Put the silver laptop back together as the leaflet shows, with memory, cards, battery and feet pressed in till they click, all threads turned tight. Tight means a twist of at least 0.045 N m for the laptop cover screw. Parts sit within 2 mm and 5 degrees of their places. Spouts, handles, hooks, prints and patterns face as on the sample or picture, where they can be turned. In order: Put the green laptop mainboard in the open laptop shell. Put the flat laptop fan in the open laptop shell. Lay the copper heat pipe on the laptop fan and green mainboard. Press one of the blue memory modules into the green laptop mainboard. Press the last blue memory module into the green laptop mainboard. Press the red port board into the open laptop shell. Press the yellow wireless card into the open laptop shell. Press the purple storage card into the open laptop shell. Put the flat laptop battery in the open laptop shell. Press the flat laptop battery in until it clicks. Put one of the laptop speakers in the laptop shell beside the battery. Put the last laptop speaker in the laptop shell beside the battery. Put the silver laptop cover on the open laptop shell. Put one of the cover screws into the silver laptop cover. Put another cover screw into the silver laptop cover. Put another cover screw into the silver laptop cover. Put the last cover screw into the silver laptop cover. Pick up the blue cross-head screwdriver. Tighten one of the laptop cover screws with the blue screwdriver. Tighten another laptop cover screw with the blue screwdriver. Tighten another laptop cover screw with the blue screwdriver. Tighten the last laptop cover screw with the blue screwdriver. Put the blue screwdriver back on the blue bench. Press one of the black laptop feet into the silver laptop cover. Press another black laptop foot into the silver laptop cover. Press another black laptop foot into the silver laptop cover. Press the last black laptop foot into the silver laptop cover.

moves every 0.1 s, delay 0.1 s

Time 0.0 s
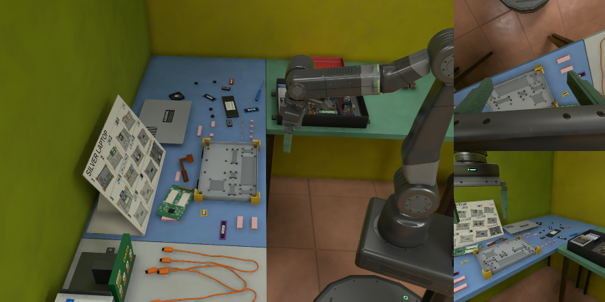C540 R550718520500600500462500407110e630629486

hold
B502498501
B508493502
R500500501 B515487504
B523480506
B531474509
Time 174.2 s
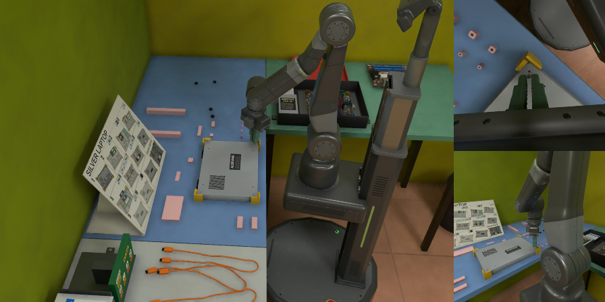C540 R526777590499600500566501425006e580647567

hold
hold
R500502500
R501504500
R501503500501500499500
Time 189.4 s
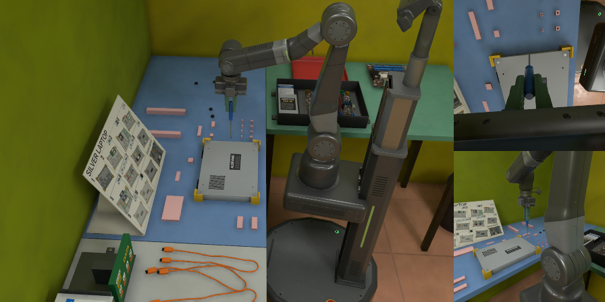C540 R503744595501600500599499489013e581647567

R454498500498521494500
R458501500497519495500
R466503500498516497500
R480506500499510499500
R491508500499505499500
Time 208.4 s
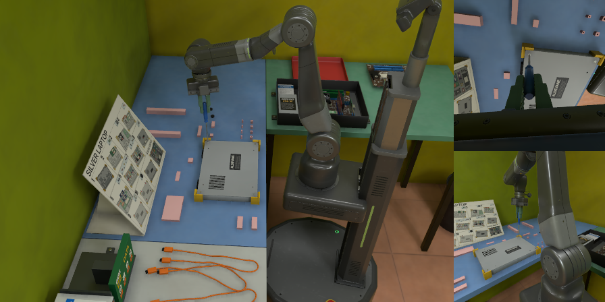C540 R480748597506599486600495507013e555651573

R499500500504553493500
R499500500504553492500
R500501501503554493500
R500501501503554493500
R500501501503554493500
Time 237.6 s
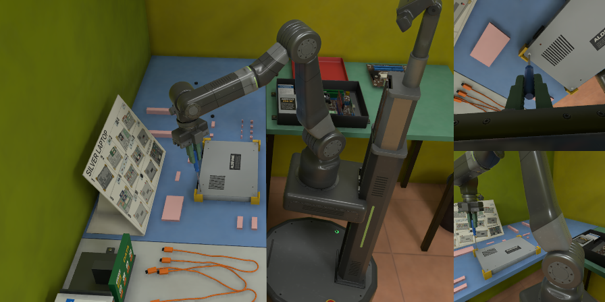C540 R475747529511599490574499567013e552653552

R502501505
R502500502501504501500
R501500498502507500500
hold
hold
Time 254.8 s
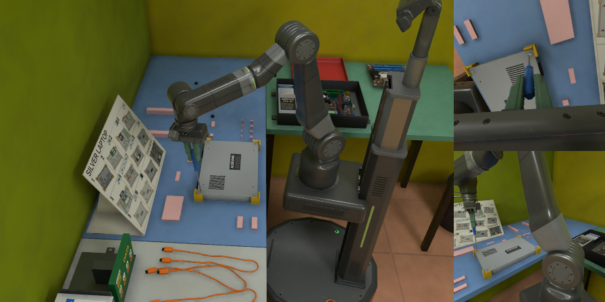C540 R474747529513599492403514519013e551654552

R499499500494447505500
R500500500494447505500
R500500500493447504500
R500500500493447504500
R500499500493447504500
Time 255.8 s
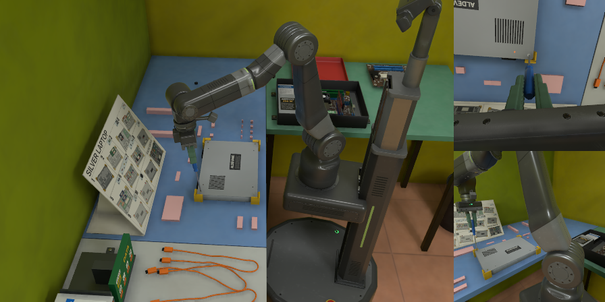C540 R473747528513599492521490403013e550654551

R502499499493447505500
R502499500493447504500
R502499500494446504500
R502499501494446505500
R503499501493447505500
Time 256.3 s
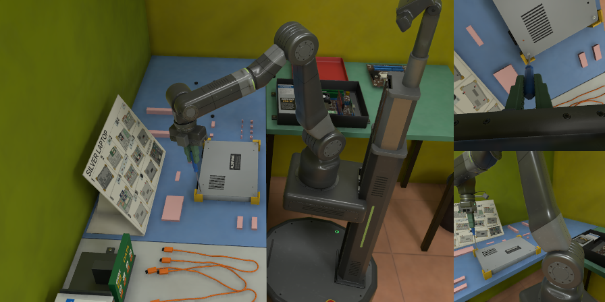C540 R474747528512599493593486465013e550654551

R503499501493447504500
R503500501494447504500
R502500501494447504500
R503499502493446504500
R503499502493450504500
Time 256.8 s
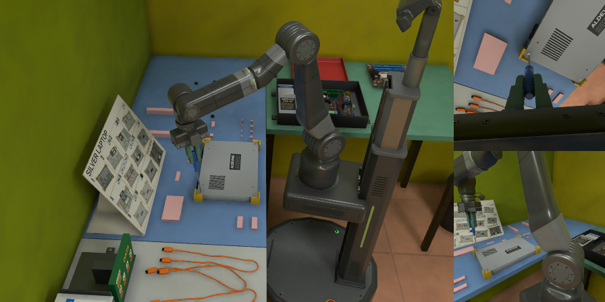C540 R474747528512599493580494559013e551654551

R502501502496469503500
R501502501499488501500
R500501498
R498501497
R498501499
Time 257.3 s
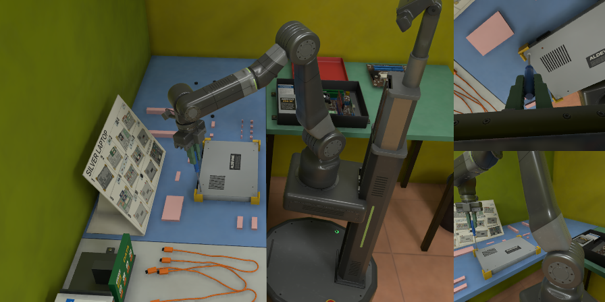C540 R475748528512599493552500585013e551654551

R498501503499501501500
R499500505
R500501505
R501501502501504501500
R502501499502507501500
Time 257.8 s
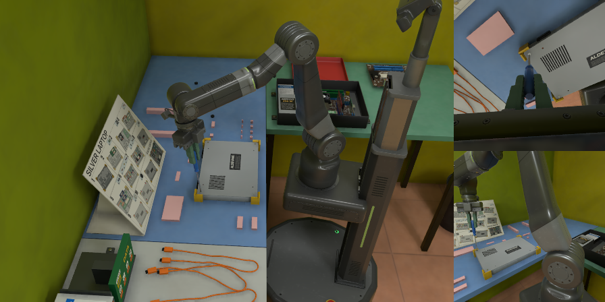C540 R474748529513599491553501585013e550654551

hold
R501501500501503500500
hold
hold
R501499501500497501500
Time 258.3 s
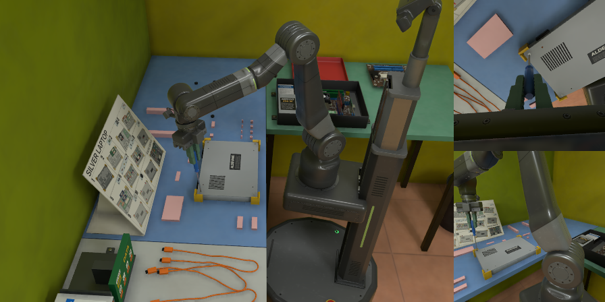C540 R475748528513599492558499582013e551654551

R501498501500494501500
R502497501
R502498501500500500500
R502499501500502500500
hold
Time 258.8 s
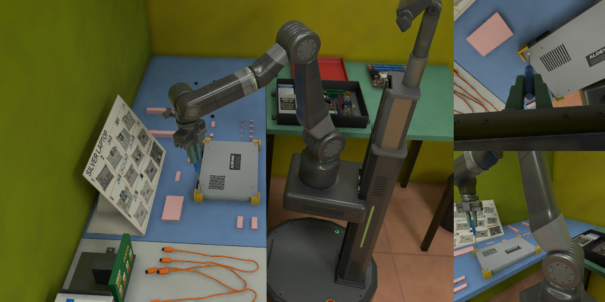C540 R475747528512599492554500584013e552653551

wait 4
R501499501
hold
hold
R500501501
R499502501
R499502499
R498501497
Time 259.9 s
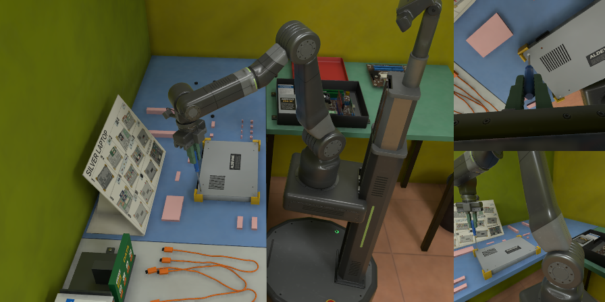C540 R475748529512599492555500584013e551653551

R498501499
R498501503
R499500505
R500499506
R501500502501503501500
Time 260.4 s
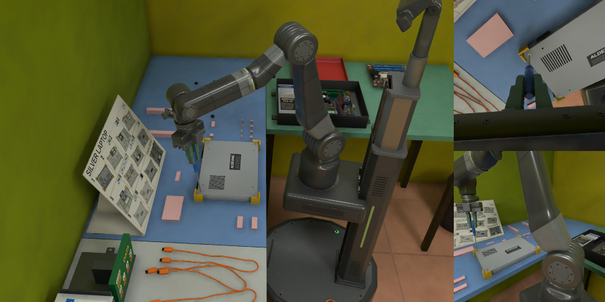C540 R474748529514599491555500584013e550654551

R502500499503506501500
R502500498503505501500
hold
R501500501
hold
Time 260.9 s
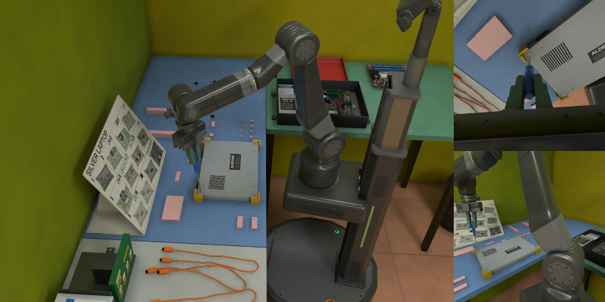C540 R474748528512599493560499580013e551654551

R501500501500503500500
R500500501502518499500
R500500500504535497500
R500500500506546496500
R500500500507551496500
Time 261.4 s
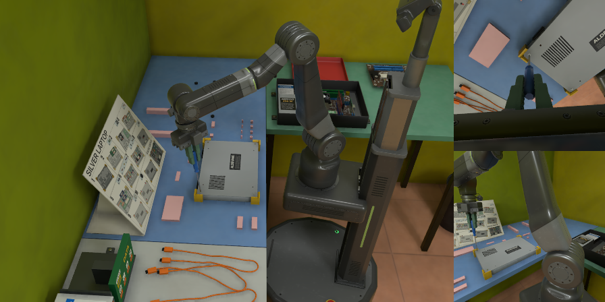C540 R474748528512599492579495562013e551654551

R500500500507553496500
R500500501507554496500
R500500501507554496500
R499500501507553496500
R499500501507553496500
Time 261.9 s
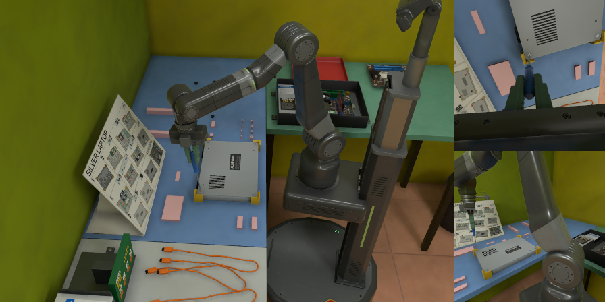C540 R474748528512599492594486469013e550654551

R500500501507553496500
R500500502506554496500
R500500502506554496500
R500500502507553496500
R501500501507553496500
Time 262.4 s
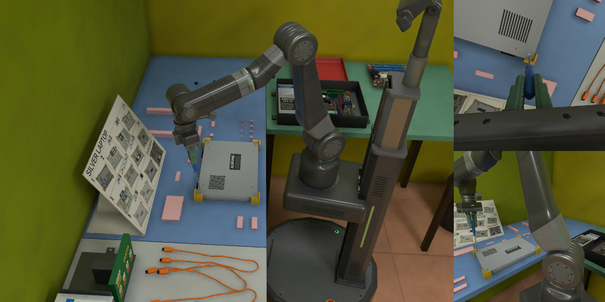C540 R473748529513599492525489404013e550654551

R501500502507554496500
R501500502506554496500
R501500502506553496500
R502500501507553497500
R502500501507553497500
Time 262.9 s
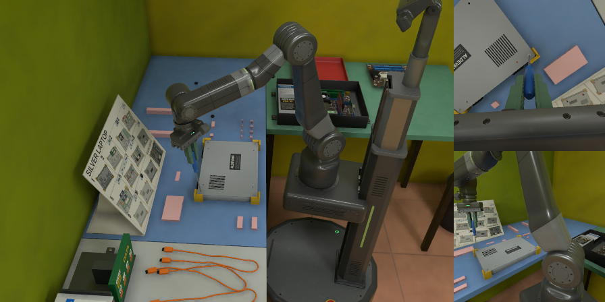C540 R473748529513599492433503426013e549654551

R502500501507553496500
R501500501506554496500
R502500501507554496500
R502500501507553497500
R502499501506549497500
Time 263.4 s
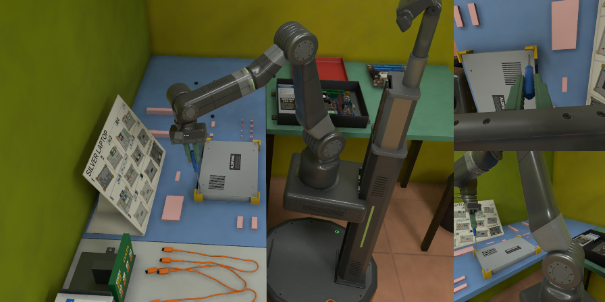C540 R474748529513599492402514516013e550654551

R501498501504530498500
R501496501501508500500
R501495500500494501500
R501496500499485502500
R500499500497470503500
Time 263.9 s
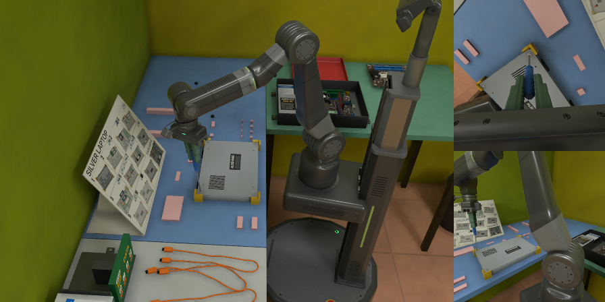C540 R474747529512599492417514555013e551654552

R500500501494456504500
R500500501493450504500
R499499501494449504500
R499500500494448504500
R500500500494447504500
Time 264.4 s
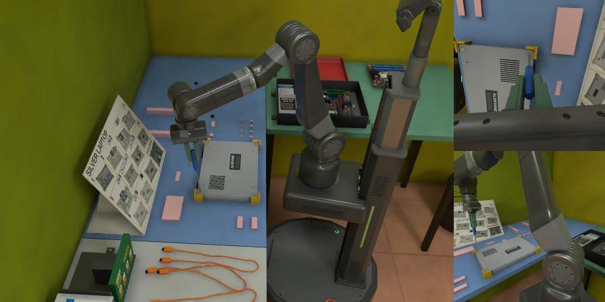C540 R474747529511599492402510481013e551654552

R500499500494448504500
R500499500494448504500
R501500499494448504500
R501500499494448504500
R501499500494448504500
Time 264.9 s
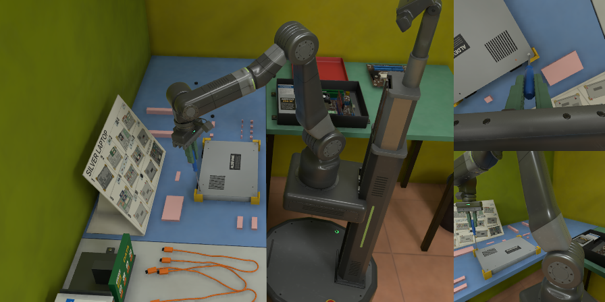C540 R473747529512599493460498409013e550654551

R501499500494448503500
R502499499494448504500
R502499499493448504500
R502499500493447504500
R501499500494448504500
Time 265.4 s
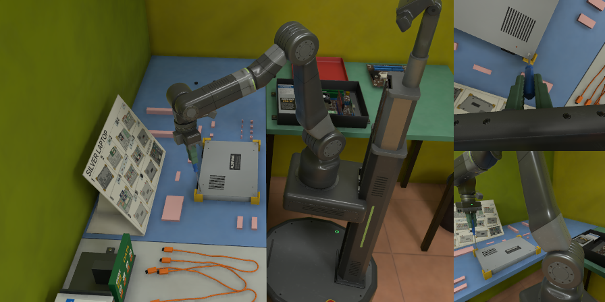C540 R473747528512599492552487416013e550654551

R502499500494448504500
R503499500494448504500
R503499501493448504500
R502499501493448504500
R502499501494448504500
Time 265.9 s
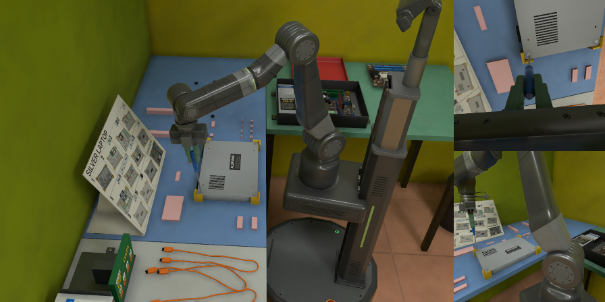C540 R474747528512599492599488496013e551654551

R502499501494448505500
R502500502493448504500
R503500503494451504500
R502499502496469503500
R502498501499488501500
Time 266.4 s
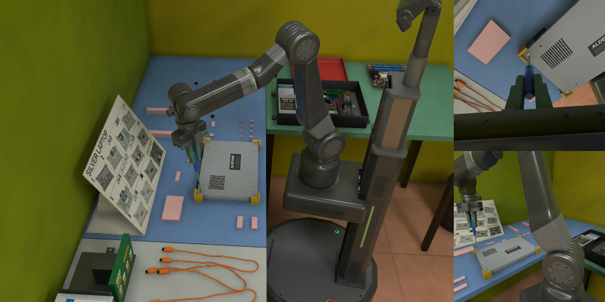C540 R475748528512599492561499579013e551653551

R501499501500498500500
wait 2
R501499500
hold
R500501500
R500502500
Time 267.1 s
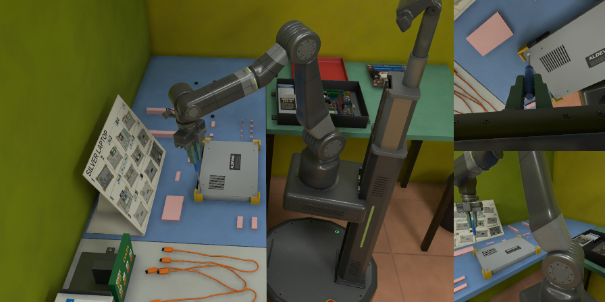C540 R475747528512599493553500585013e552653551

R499501498
R498501496
R498501499
R498500502
R499500505
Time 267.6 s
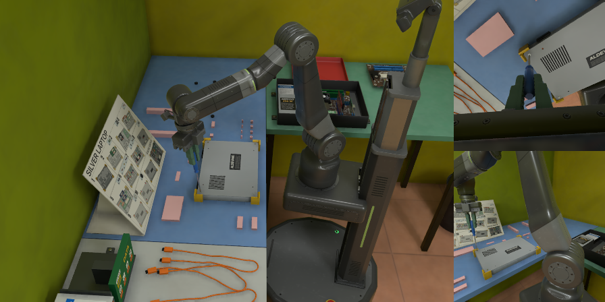C540 R474748528513599494552498585013e550654550

R500500505
R501500502501504502500
R502500499502506501500
R502500499502505501500
hold
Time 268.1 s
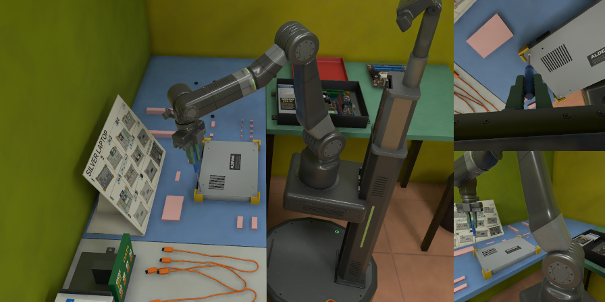C540 R474748528512599492556499583013e551654551

hold
hold
R500500500502518499500
R500500500504537497500
R500500500506548496500
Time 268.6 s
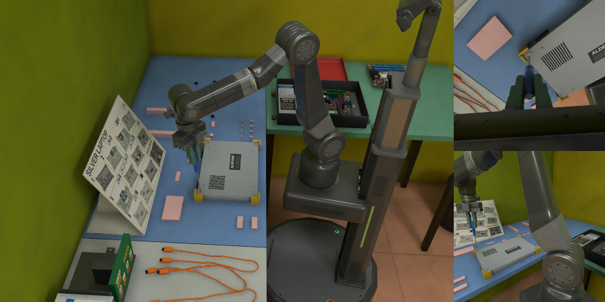C540 R474748528512599493566498575013e551654551

R500500500506552496500
R500500500507553496500
R499500500506554496500
R499500500506554496500
R500500500506554496500
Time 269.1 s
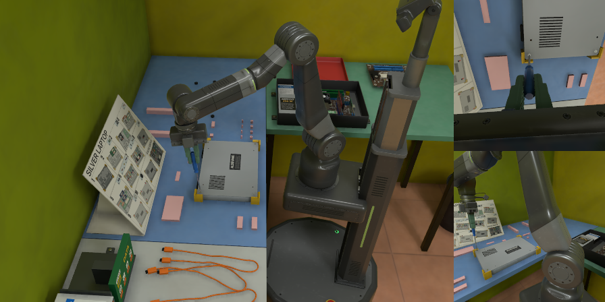C540 R474748528512599493599487491013e550654551

R500500501506553497500
R500500501506554497500
R500500501506554496500
R500500501506554496500
R500500501506554496500
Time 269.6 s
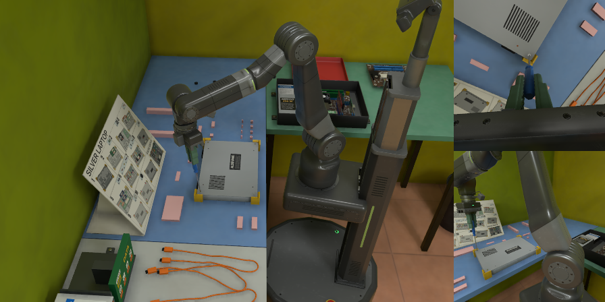C540 R473748528512599493545488411013e550654551

R500500502506554496500
R501500502506554496500
R501500502506554497500
R501500501506553497500
R501500501506553496500
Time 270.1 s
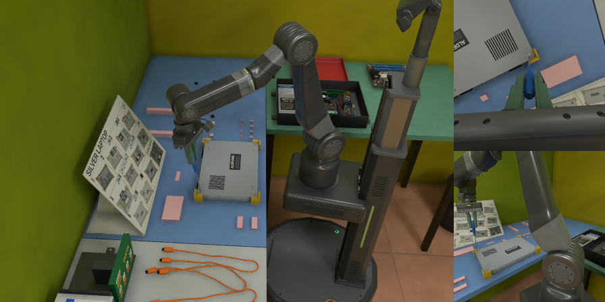C540 R473748529512599493449500414013e550654551

R501500501506554496500
R502500501506554497500
R502500501506554497500
R502500500506554497500
R502500500507554497500
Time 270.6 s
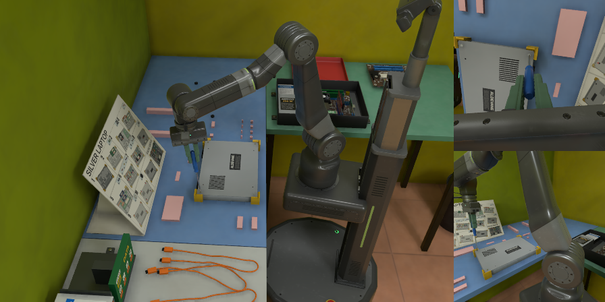C540 R474748529512599493401512495013e550654551

R502500500506550497500
R501498500503530498500
R500496500500505500500
R500496500497477502500
R500498501494457504500
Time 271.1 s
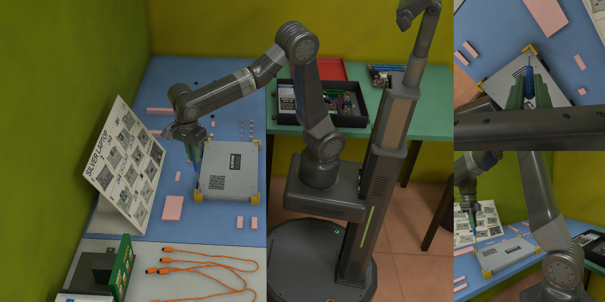C540 R474748529512599493418514556013e551654551

R500499501494449504500
R500499501494448504500
R499499500494447504500
R499500500493446504500
R500500500493446504500
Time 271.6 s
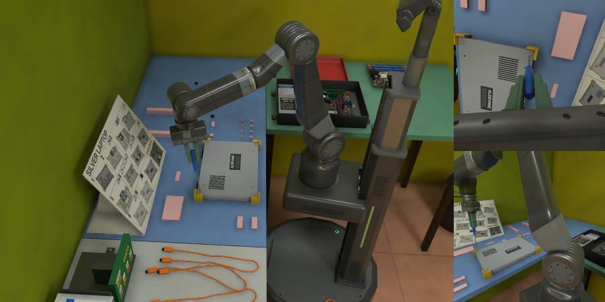C540 R473747529512599493405509471013e551654551

R501499500493447504500
R501499500494447504500
R500499499494447504500
R500500499494447504500
R501499499493447504500
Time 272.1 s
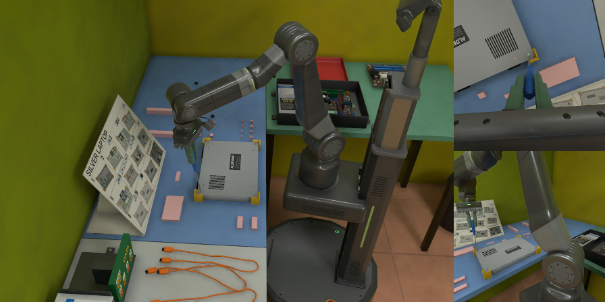C540 R473747528512599493472496404013e550654551

R502499500493446504500
R502499500493446504500
R502499500494447505500
R502499500494447505500
R502499500493447504500
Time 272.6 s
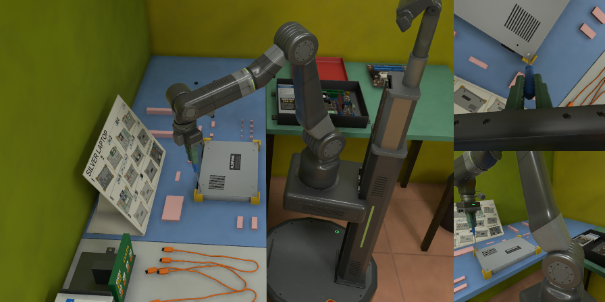C540 R473747528512599493565487425013e550654551

R502499500493447504500
R502499500494447504500
R503499501494446504500
R502500501494446504500
R502500501493447504500
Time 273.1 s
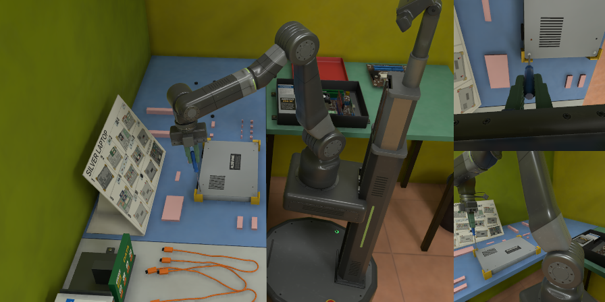C540 R474747528512599493598489514013e551654551

R503499502493447504500
R503499503494450504500
R502501502496468503500
R501502500
R499501498
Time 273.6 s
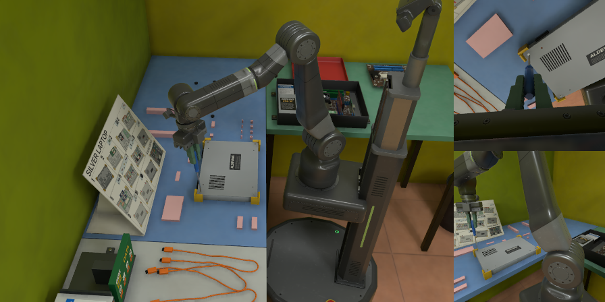C540 R475748528512599493554500584013e551653551

R498501497
R498501499
R498501502
R499501504
R500500505
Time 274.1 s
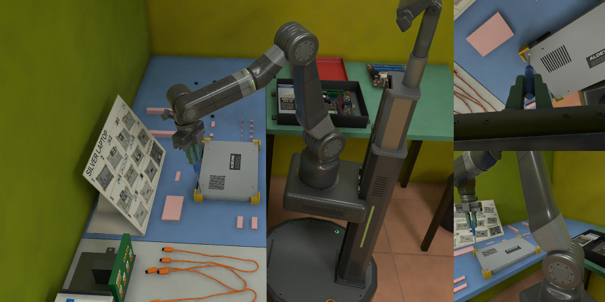C540 R474748528513599493552499585013e550654551

R501500502501504501500
R502500499502507501500
hold
hold
R500500500500501500500
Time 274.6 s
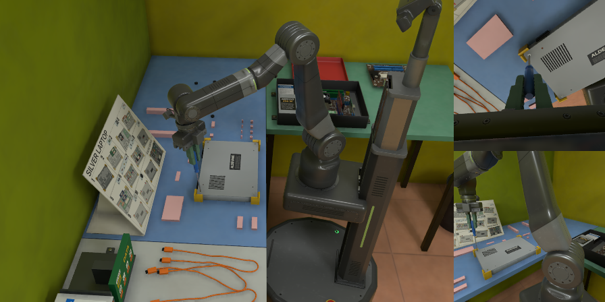C540 R475748528512599493557499582013e551654551

hold
hold
R501500500502518499500
R500500500504537498500
R500500500506548497500
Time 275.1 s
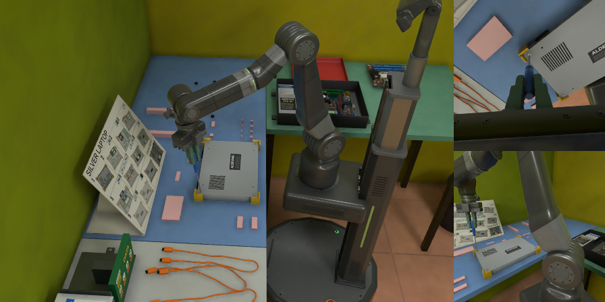C540 R474748528512599493566497575013e551654551

R500500500506552497500
R500500500506553496500
R499500500506553496500
R499500500506554496500
R500500500506554496500
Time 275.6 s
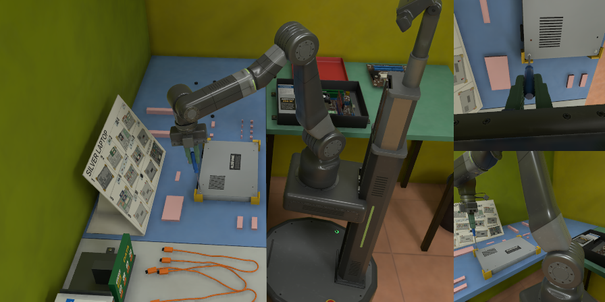C540 R474748528512599493599487491013e550654551

R500500501506554497500
R500500501506554496500
R500501501506554496500
R500501501506554496500
R500501501506554496500
